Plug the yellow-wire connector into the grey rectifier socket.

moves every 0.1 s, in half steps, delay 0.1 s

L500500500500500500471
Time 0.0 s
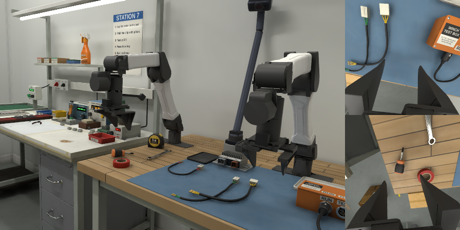C509 R451557522500600500577500436075 L566562427499600500577500436075

L500502509498498501500
L503502523496494502500
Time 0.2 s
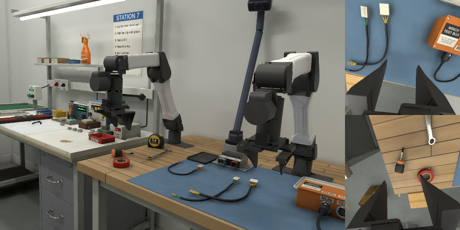C509 R451557522500600500577500436075 L566562427499600500577500436056

L503506552493488504500
L499510583490484507500
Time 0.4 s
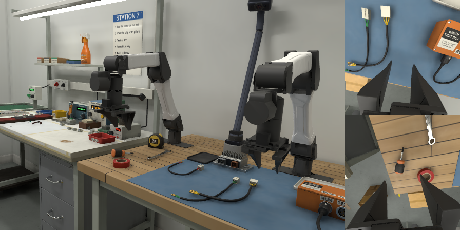C509 R451557522500600500577500436075 L566562430499600498579500438046

L500518603487480509500
L504528607487478509500
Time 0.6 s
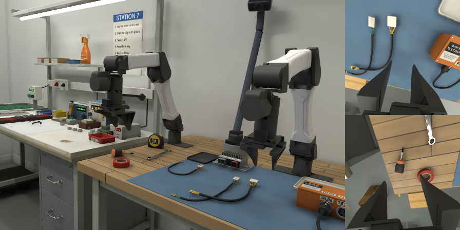C509 R451557522500600500577500436075 L566563439496600495582500443046

L508536597487480506500
L508540579489482505500
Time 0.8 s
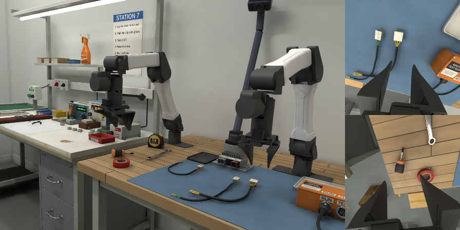C509 R451557522500600500577500436075 L566566449494599491586500449046

L507536555491488504500
L504526536493492504500
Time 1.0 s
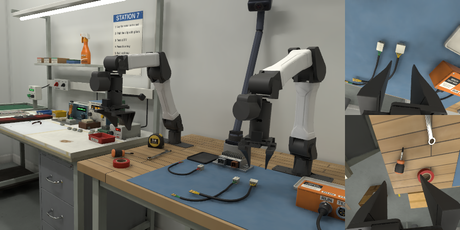C509 R451557522500600500577500436075 L567569456494599487589500454046

L503516519
hold
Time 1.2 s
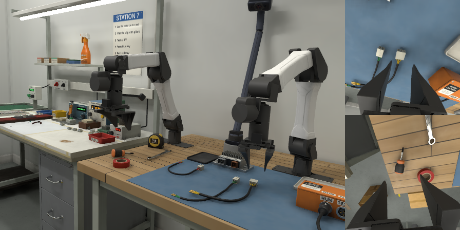C509 R451557522500600500577500436075 L567572459493599485590500456046

hold
hold
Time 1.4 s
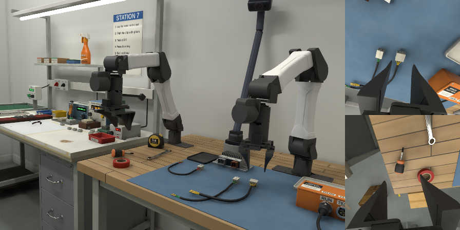C509 R451557522500600500577500436075 L567572460493599485590500456046

L497508504496504506500
L496520506494506510500
L496532506493508512500
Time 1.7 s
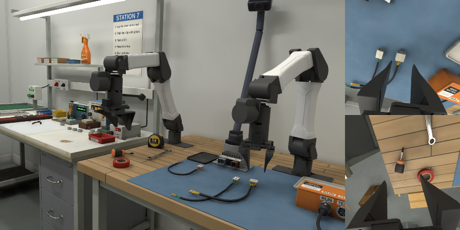C509 R451557522500600500577500436075 L567573460492598484589501455046

L495540507495510512500
L496538504497508508500
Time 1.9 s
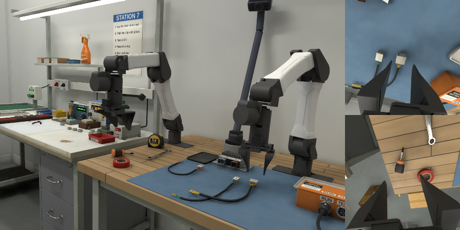C509 R451557522500600500577500436075 L567575461488598482588503453046

L497532504
L498522501
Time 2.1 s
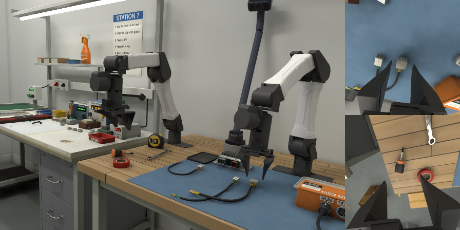C509 R451557522500600500577500436075 L566579461484597481587505450046

L500514500
hold
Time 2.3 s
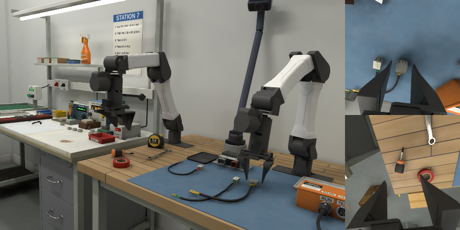C509 R451557522500600500577500436075 L566582461484597481587505450046

hold
hold
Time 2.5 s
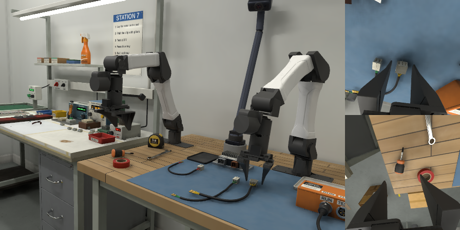C509 R451557522500600500577500436075 L566582461484597481587505450046

L500502500500500500467
hold
hold
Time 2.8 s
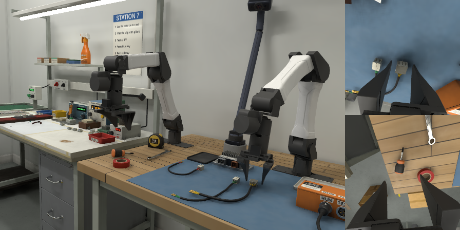C509 R451557522500600500577500436075 L566582461484597481587505450042

hold
hold
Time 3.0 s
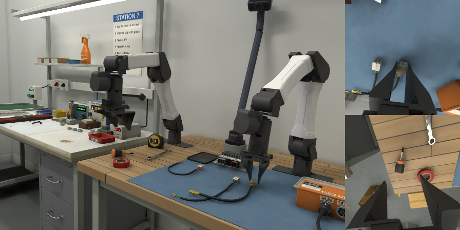C509 R451557522500600500577500436075 L566582461484597481587505450022

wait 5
R507500496496500496471 L498490501503502505500
R518498491493500490500 L499474503507502510500
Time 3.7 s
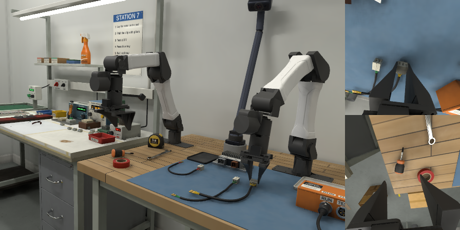C509 R451557522500600500577500436075 L566582461484597481587505450022

R539494483485500483500 L497448504512504519500
R551492477480500477500 L496428504518504527500
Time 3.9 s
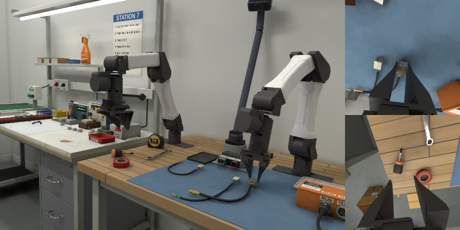C509 R453557521503600497577496436046 L566580461481597483586508450022

R562492472474500470500 L488426508522504531500
R565492470473500469500 L480436514523506533500
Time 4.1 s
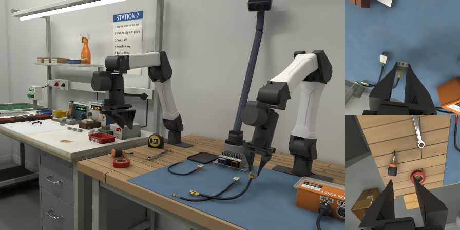C509 R458556519510599491576486437046 L566574462472595488584518449022

R567490469472500467500 L475450521524506535500
R568490466472500467500 L470460526524506535500
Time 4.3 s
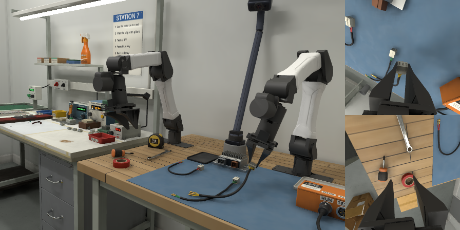C509 R464555517521596483574473438046 L564568463462592496581531450022

R568488466471500468500 L467468528524506535500
R569488468471500468500 L463474529522506536500
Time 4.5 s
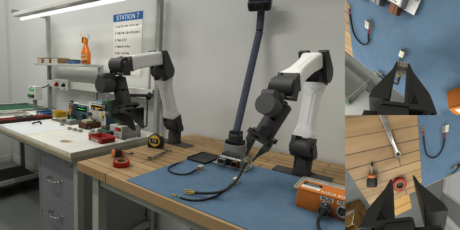C509 R470554514531591474570460441046 L561564465452588503576544451022

R567486469471500468500 L461478530523504538500
R565486470472500467500 L462482532522504536500
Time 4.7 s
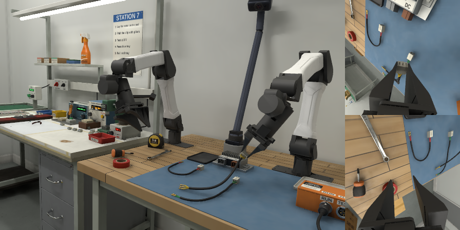C509 R477553511541585466565447446046 L558561468442581511569555454022

R565484470472500467500 L462482532524506535500
R567484469472500467500 L461482533525506537500
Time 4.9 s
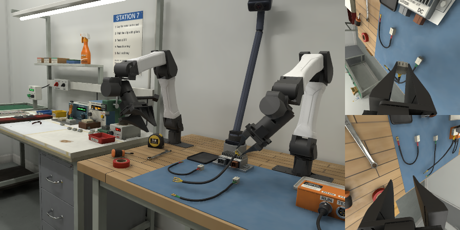C509 R483552508550576459559436451046 L555560471433573517561566457022

R567486469472500467500 L461482533523506538500
R567490469472500467500 L463484534522506536500
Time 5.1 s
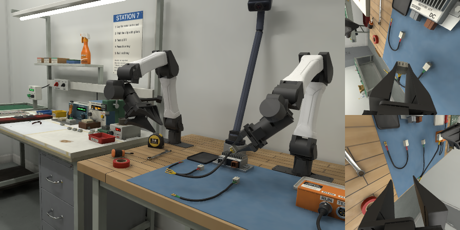C509 R490550505558566452551425458046 L551558474426563523552576462022

R567494469471502468500 L463482534524506535500
R567496469471502468500 L461482535524506535500
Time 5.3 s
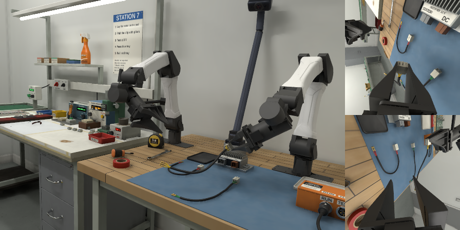C509 R496550502564555447543417465046 L547557476419552528542584467022

R565500470472500467500 L462480532522506536500
R566502472472498467500 L463480534522508536500
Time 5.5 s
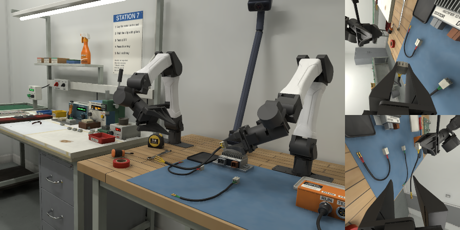C509 R502549499569543442533410473046 L543555479414540533532591473022

R565504474473498469500 L465482533524508535500
R563504478473498469500 L469484533523508533500
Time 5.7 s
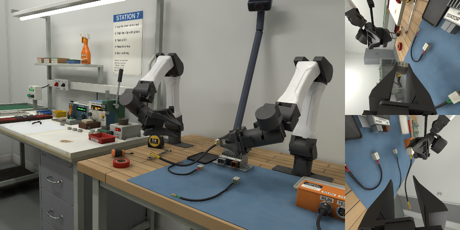C509 R508550496573530438523404481046 L539554482411527537520596479022

R556502483477498471500 L475484530521506530500
R548502489482498478500 L481484525517506525500
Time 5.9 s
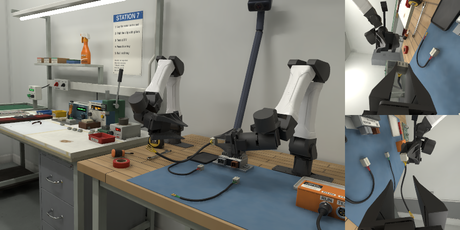C509 R514550493575516436513401490046 L536552485409514540509599486022

R535500494488498484500 L489488519511506517500
R521502498493498490500 L493494512507504510500
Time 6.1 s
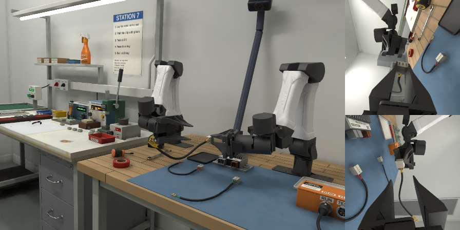C509 R519550492576506436505400497046 L534551487409504542500600491022

R511502499 L496498506504502504500
R504502500499500498500 L499498503
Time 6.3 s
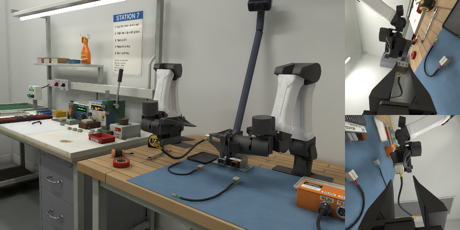C509 R521550492577501436501400500046 L533550488410499543496600494022

hold
hold
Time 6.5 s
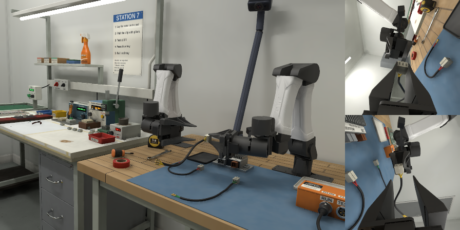C509 R522550492577500436501400500046 L533550489410498543496600495022

hold
hold
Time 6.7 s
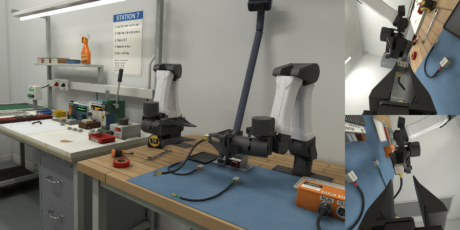C509 R522550492577500436500400500046 L533550489410498543496600495022

hold
hold
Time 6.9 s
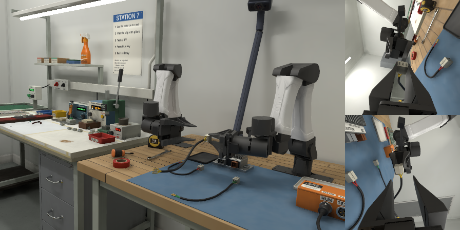C509 R522550492577500436501400500046 L533550489410498543496600495022

hold
hold
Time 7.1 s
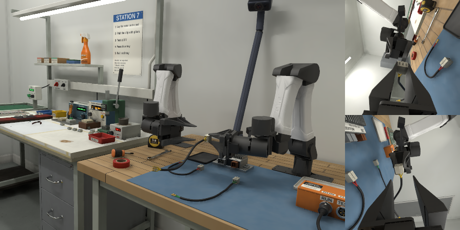C509 R522550492577500436501400500046 L533550489410498543496600495022

hold
hold
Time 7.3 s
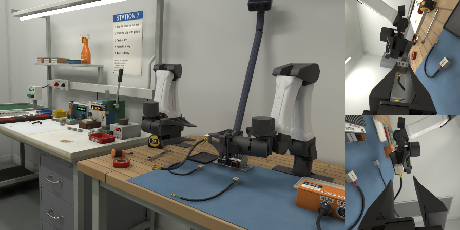C509 R522550492577500436501400500046 L533550489410498543496600495022

hold
R505502491501496497500
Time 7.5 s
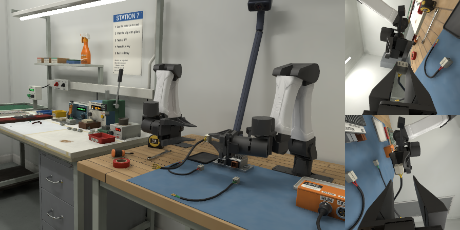C509 R522550492577500436501400500046 L533550489410498543496600495022

R510506479502494495500
R515510468502492490500
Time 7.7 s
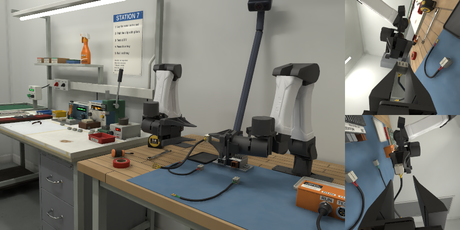C509 R522551491577500437500400500046 L533550489410498543496600495022

R522512463502490490500
R526510467501492493500
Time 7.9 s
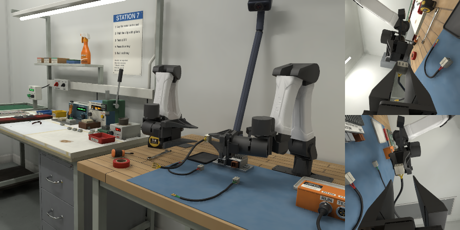C509 R523551488579498438497400499046 L533550489410498543496600495022

R527504473500494496500
R522502480
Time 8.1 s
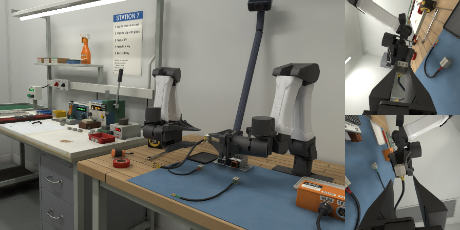C509 R526553485581496441495400499046 L533550489410498543496600495022

R514500488
R508500494
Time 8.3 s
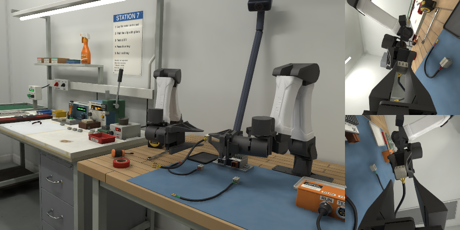C509 R528553483581496442494400499046 L533550489410498543496600495022

hold
hold
